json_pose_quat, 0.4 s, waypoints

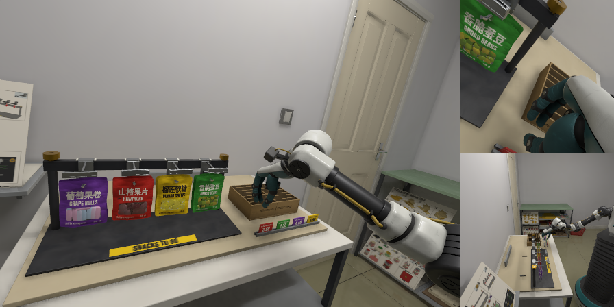R 511 -497 964, 5 0 -100, 83 -56 4, 16, tips 15 32 124, 23 63 125, 6 62 125, -10 40 66, -22 39 60. Base. Camera 357 63 1230, 44 -87 -24, -87 -48 14
{"arm": {"position": [0.511, -0.497, 0.964], "rotation": [0.012, 0.883, 0.469, 0.024], "gripper": 0.016, "thumb": [0.015, 0.032, 0.124], "index": [0.023, 0.063, 0.125], "middle": [0.006, 0.062, 0.125], "ring": [-0.010, 0.040, 0.066], "little": [-0.022, 0.039, 0.060]}, "base": [0.000, 0.000, 0.000]}

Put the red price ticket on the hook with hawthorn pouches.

{"arm": {"position": [0.480, -0.508, 0.919], "rotation": [0.000, 0.883, 0.470, -0.001], "thumb": [0.015, 0.031, 0.124], "middle": [0.006, 0.063, 0.125], "little": [-0.021, 0.039, 0.060]}}
